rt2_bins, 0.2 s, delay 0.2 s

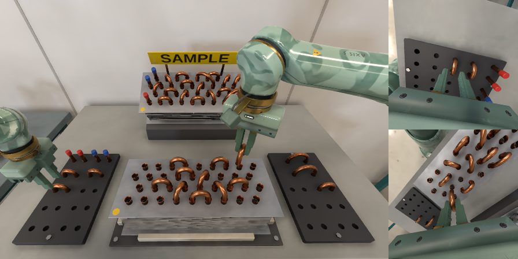R 464 -118 219, -1 -1 -100, 49 87 -1, 12. L 468 417 79, 0 0 -100, 100 0 0, 27. Base. Head 0 41. Camera 174 0 525, 76 0 -65, 0 -100 0

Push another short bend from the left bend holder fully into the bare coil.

0 128 128 126 128 128 128 254 128 128 126 128 128 129 194 128 128 128 128 128
